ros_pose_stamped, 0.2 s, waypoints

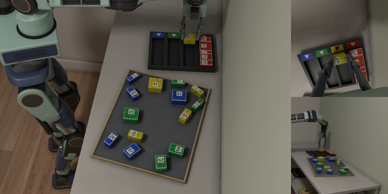R 646 -48 62, 0 0 -100, 95 -30 0, 49. Base. Camera 113 -1249 1288, 17 59 -79, 97 -25 2
pose: {position: {x: 0.6460, y: -0.0482, z: 0.0618}, orientation: {x: -0.806, y: -0.591, z: 0.003, w: 0.000}}
gripper: {position: 0.0491}
base: {forward: 0.0000, left: 0.0000, turn_left: 0.000}

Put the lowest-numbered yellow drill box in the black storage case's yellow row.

pose: {position: {x: 0.6460, y: -0.0484, z: 0.0498}, orientation: {x: -0.807, y: -0.591, z: 0.002, w: 0.000}}
gripper: {position: 0.0433}
base: {forward: 0.0000, left: 0.0001, turn_left: 0.000}
